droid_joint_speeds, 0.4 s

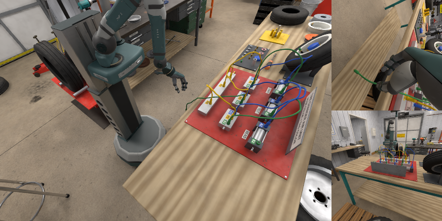R joints -30 42 142 -41 -51, 402 181 887, 40 -31 -86, 34 92 -18, 27, tips 15 26 124, 24 67 126, 6 68 125. Torso joints 739. Base. Camera 749 -446 1570, -39 49 -78, 84 53 -8

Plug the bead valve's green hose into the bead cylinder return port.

[0.01, 1.05, -0.23, -1.40, -0.01, 0.72, 0.000, 0.000, 0.000, 0.000, 0.000, 0.000, 0.000, 0.000, 0.000, 0.000, 0.000, 0.000, 0.000]
